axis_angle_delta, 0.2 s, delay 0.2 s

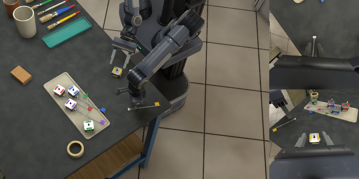R 393 188 933, 66 51 -56, 61 -79 0, 57. L 436 401 905, 0 0 -100, -38 -93 0, 20. Camera 997 1078 2484, -33 -40 -85, -84 53 7

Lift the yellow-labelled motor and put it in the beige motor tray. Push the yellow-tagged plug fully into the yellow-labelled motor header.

right position: -0.1 0.2 -3.6; rotation: -0.11 0.11 -0.99 0.5
left position: 0.1 0.0 -2.7; rotation: -0.77 0.33 0.54 0.9
